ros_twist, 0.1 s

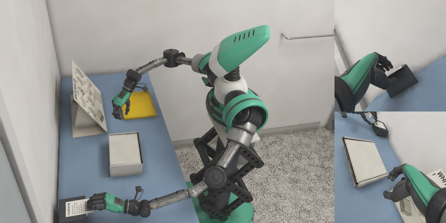R 539 -163 1014, 1 0 -100, 81 59 1, 40, tips 15 19 124, 23 73 125, 6 74 125, -10 40 66, -21 39 60. L 729 319 928, 86 -19 -47, -46 10 -88, 31, tips 15 -24 124, 21 -70 125, 4 -70 126, -13 -71 122, -27 -73 109. Base. Camera 659 1248 2150, -20 -76 -62, -97 23 3

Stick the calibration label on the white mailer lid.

right_twist: {linear: {x: 0.000, y: 0.000, z: 0.000}, angular: {x: 0.00, y: 0.00, z: 0.00}}
right_gripper: {position: 0.040}
right_thumb: {thumb_x: 0.000, thumb_y: 0.000, thumb_z: 0.000}
right_index: {index_x: 0.000, index_y: 0.000, index_z: 0.000}
right_middle: {middle_x: 0.000, middle_y: 0.000, middle_z: 0.000}
right_ring: {ring_x: 0.000, ring_y: 0.000, ring_z: 0.000}
right_little: {little_x: 0.000, little_y: 0.000, little_z: 0.000}
left_twist: {linear: {x: 0.000, y: 0.000, z: 0.000}, angular: {x: 0.00, y: 0.00, z: 0.00}}
left_gripper: {position: 0.021}
left_thumb: {thumb_x: 0.000, thumb_y: 0.000, thumb_z: 0.000}
left_index: {index_x: 0.000, index_y: 0.000, index_z: 0.000}
left_middle: {middle_x: 0.000, middle_y: 0.000, middle_z: 0.000}
left_ring: {ring_x: 0.000, ring_y: 0.010, ring_z: 0.000}
left_little: {little_x: 0.000, little_y: 0.009, little_z: 0.000}
cmd_vel: {linear: {x: 0.000, y: 0.000}, angular: {z: 0.00}}
